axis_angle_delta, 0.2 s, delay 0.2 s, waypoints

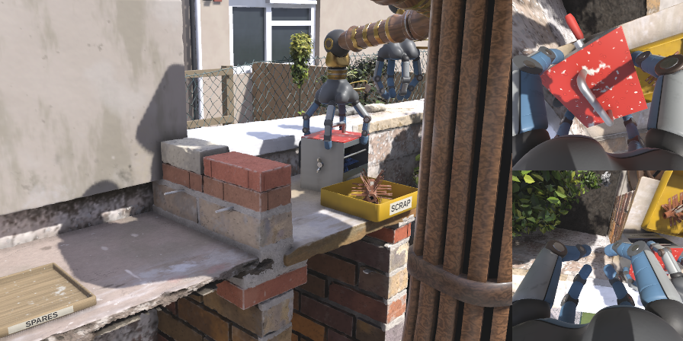R 597 -399 278, -1 0 -100, 40 92 0, 42, tips 0 -31 179, 31 0 179, 0 31 179, -31 0 179. L 618 -175 157, 0 -1 -100, -78 -63 0, 151, tips 0 86 179, 90 0 180, 0 -85 179, -93 0 179. Base. Camera -693 857 488, 84 -48 -25, -50 -87 -1

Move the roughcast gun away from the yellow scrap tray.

right position: 0.1 0.0 0.0; thumb: 0.0 0.0 0.0; index: 0.0 0.0 0.0; middle: 0.0 0.2 0.0; ring: 0.0 0.0 0.0
left position: 0.0 0.0 0.0; rotation: 0.76 0.37 -0.54 0.4; gripper: 13.3; thumb: 0.0 -4.5 -0.6; index: -6.6 -0.1 -1.1; middle: 0.0 6.5 -1.5; ring: 6.8 0.0 -1.0
base: 0.0 0.0 0.0
